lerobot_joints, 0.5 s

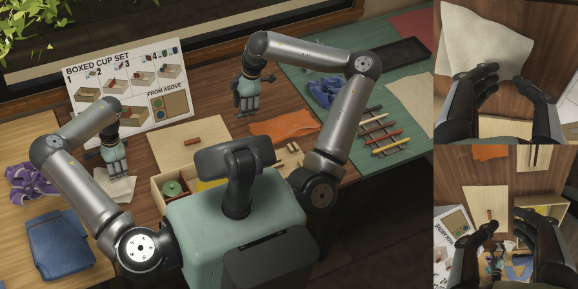R joints 142 44 -129 108 -72 37 -32, 501 -251 245, 0 14 -99, -100 -1 0, 24, tips 0 -22 145, 23 20 146, 0 20 146, -23 20 147. L joints 104 25 -118 87 -69 15 -28, 579 161 29, -3 -1 -100, 100 1 -3, 24, tips 0 21 145, 23 -20 147, 0 -20 147, -23 -20 147. Torso joints 613. Base. Camera -525 382 1554, 55 -30 -78, -42 -91 5
{"right_j1.pos": 141.6, "right_j2.pos": 44.1, "right_j3.pos": -128.9, "right_j4.pos": 107.8, "right_j5.pos": -72.2, "right_j6.pos": 37.2, "right_j7.pos": -31.6, "right_grip.pos": 19, "right_thumb_x.pos": 0.0, "right_thumb_y.pos": -21.7, "right_thumb_z.pos": 144.8, "right_index_x.pos": 23.0, "right_index_y.pos": 20.0, "right_index_z.pos": 146.3, "right_middle_x.pos": 0.0, "right_middle_y.pos": 20.1, "right_middle_z.pos": 146.2, "right_ring_x.pos": -23.0, "right_ring_y.pos": 20.3, "right_ring_z.pos": 146.6, "left_j1.pos": 103.7, "left_j2.pos": 25.0, "left_j3.pos": -117.8, "left_j4.pos": 86.5, "left_j5.pos": -68.9, "left_j6.pos": 15.2, "left_j7.pos": -28.2, "left_grip.pos": 19, "left_thumb_x.pos": 0.0, "left_thumb_y.pos": 21.4, "left_thumb_z.pos": 144.6, "left_index_x.pos": 23.0, "left_index_y.pos": -20.0, "left_index_z.pos": 146.5, "left_middle_x.pos": 0.0, "left_middle_y.pos": -20.1, "left_middle_z.pos": 146.5, "left_ring_x.pos": -23.0, "left_ring_y.pos": -19.9, "left_ring_z.pos": 146.6, "t1.pos": 612.9, "forward.pos": 0.0, "left.pos": 0.0, "turn_left.pos": 0.0}

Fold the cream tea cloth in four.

{"right_j1.pos": 141.5, "right_j2.pos": 44.0, "right_j3.pos": -129.0, "right_j4.pos": 107.6, "right_j5.pos": -72.2, "right_j6.pos": 37.3, "right_j7.pos": -31.6, "right_grip.pos": 19, "right_thumb_x.pos": 0.0, "right_thumb_y.pos": -22.4, "right_thumb_z.pos": 144.5, "right_index_x.pos": 23.0, "right_index_y.pos": 20.1, "right_index_z.pos": 146.2, "right_middle_x.pos": 0.0, "right_middle_y.pos": 20.8, "right_middle_z.pos": 146.1, "right_ring_x.pos": -23.0, "right_ring_y.pos": 20.4, "right_ring_z.pos": 146.6, "left_j1.pos": 102.3, "left_j2.pos": 24.6, "left_j3.pos": -118.2, "left_j4.pos": 85.8, "left_j5.pos": -68.0, "left_j6.pos": 14.3, "left_j7.pos": -28.4, "left_grip.pos": 19, "left_thumb_x.pos": 0.0, "left_thumb_y.pos": 21.5, "left_thumb_z.pos": 144.5, "left_index_x.pos": 23.0, "left_index_y.pos": -20.1, "left_index_z.pos": 146.5, "left_middle_x.pos": 0.0, "left_middle_y.pos": -20.6, "left_middle_z.pos": 146.6, "left_ring_x.pos": -23.0, "left_ring_y.pos": -20.0, "left_ring_z.pos": 146.5, "t1.pos": 612.8, "forward.pos": 0.0, "left.pos": -0.3, "turn_left.pos": 0.0}
